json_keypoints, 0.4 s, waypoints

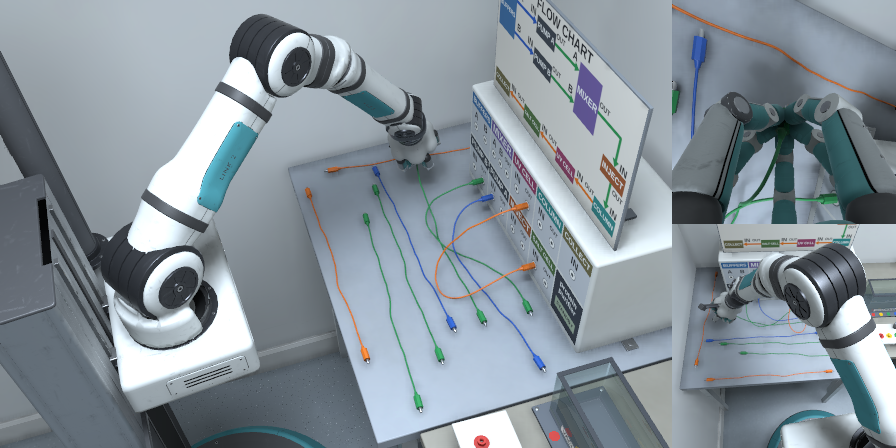R 641 383 79, 28 44 -85, 76 -64 -8, 7, tips 0 -12 143, 12 -4 143, 7 9 143, -6 9 142, -10 -5 143. Camera 163 -771 1170, 16 68 -72, 94 -33 -10
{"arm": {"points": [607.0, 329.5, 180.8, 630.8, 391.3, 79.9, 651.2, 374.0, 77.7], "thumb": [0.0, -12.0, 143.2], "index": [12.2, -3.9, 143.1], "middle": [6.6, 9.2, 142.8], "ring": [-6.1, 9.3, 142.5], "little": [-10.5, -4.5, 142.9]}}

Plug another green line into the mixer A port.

{"arm": {"points": [584.4, 286.7, 212.4, 650.8, 323.0, 118.7, 658.7, 304.7, 119.3], "thumb": [0.0, 3.8, 132.4], "index": [-8.8, 3.0, 127.2], "middle": [-7.3, -9.8, 125.8], "ring": [5.7, -8.1, 127.9], "little": [11.4, 4.4, 126.0]}}
